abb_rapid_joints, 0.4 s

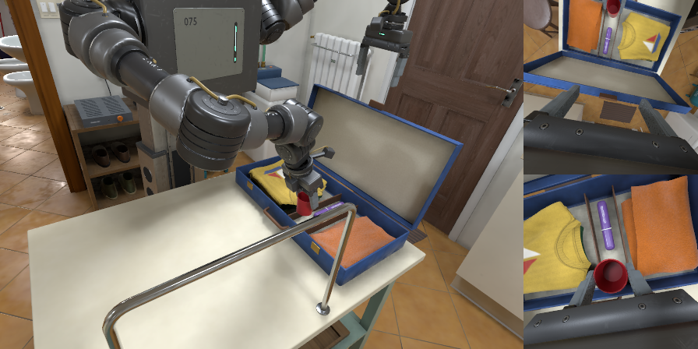R joints 77 2 -101 97 -58 -19 -80, 432 94 110, 7 37 -93, 98 -20 -1, 53. L joints 142 42 -127 120 -74 33 -123, 439 325 422, 0 0 -100, -98 21 0, 106. Torso joints 824. Base. Camera 787 -514 624, -55 63 -54, 72 69 7
T_ROB_R: MoveAbsJ [76.9,1.7,-100.8,96.8,-57.9,-19.0,-80.1], vmax, fine, tool0;
T_ROB_R: g_MoveTo 53.0;
T_ROB_L: MoveAbsJ [142.4,42.4,-126.6,119.5,-74.3,33.0,-122.6], vmax, fine, tool0;
T_ROB_L: g_MoveTo 105.9;
Set_torso [823.8];
Set_base [0.0,0.0,0.0];

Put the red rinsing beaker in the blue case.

T_ROB_R: MoveAbsJ [75.8,1.6,-101.4,95.4,-56.7,-19.9,-81.2], vmax, fine, tool0;
T_ROB_R: g_MoveTo 49.5;
